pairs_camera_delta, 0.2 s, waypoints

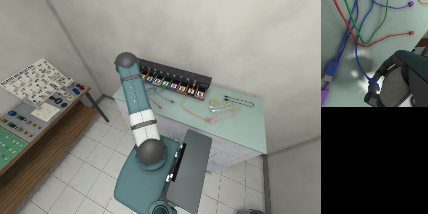R -228 -85 989, -50 58 64, 83 53 17, 2, tips 18 34 106, 18 57 108, 6 44 63. Base. Head -66 55. Camera 784, 0 -57 -82

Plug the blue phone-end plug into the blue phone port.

position x=+6 y=-3 z=-2 rotation rx=+6.3 ry=-15.5 rz=-10.0 grip=-2 thumb thumb_x=+2 thumb_y=+15 thumb_z=-9 index index_x=+3 index_y=-13 index_z=-8 middle middle_x=+0 middle_y=+1 middle_z=+0
